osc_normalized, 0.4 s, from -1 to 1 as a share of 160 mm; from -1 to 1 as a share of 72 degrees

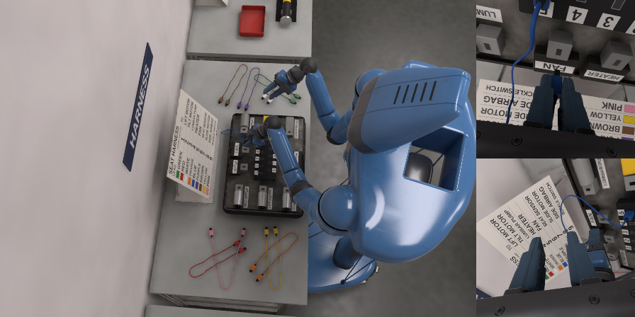R 481 -332 351, 63 38 -68, -76 8 -65, 28. L 519 -148 183, 48 14 -87, -27 96 0, 13. Base. Camera 182 654 1986, 18 -36 -91, -94 -35 -4

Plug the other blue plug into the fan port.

[0.000, 0.000, 0.000, 0.000, 0.000, 0.000, 0.40, -0.006, 0.001, -0.186, -0.006, 0.001, -0.007, 1.00, 0.000, 0.000, 0.000]
